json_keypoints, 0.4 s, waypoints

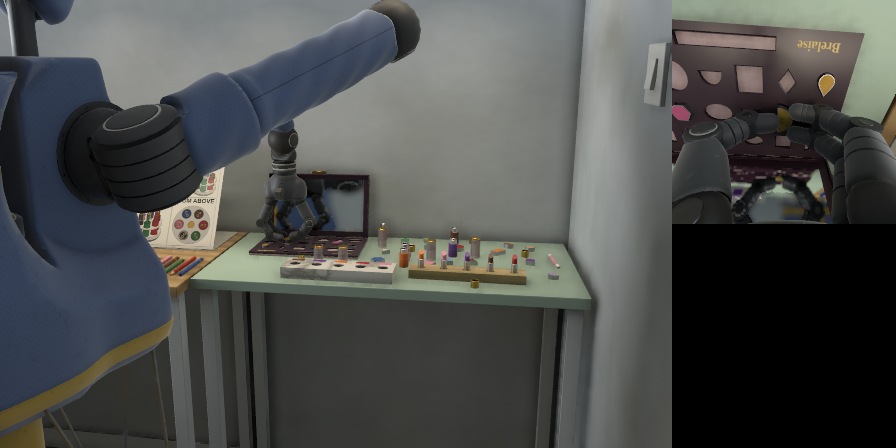R 753 9 17, 3 1 -100, -34 94 0, 9, tips 0 -17 158, 15 15 160, -15 15 160. Base. Camera -599 -966 459, 83 51 -24, 52 -86 -1
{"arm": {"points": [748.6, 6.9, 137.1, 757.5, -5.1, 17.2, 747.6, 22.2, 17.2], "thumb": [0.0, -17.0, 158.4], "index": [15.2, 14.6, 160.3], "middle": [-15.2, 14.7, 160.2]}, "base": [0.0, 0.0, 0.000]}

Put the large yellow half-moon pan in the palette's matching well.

{"arm": {"points": [748.4, 6.6, 130.3, 755.9, -1.0, 10.4, 749.1, 17.8, 10.4], "thumb": [0.0, -14.6, 157.3], "index": [15.2, 10.6, 158.2], "middle": [-15.2, 11.8, 158.4]}, "base": [0.0, -0.1, 0.000]}
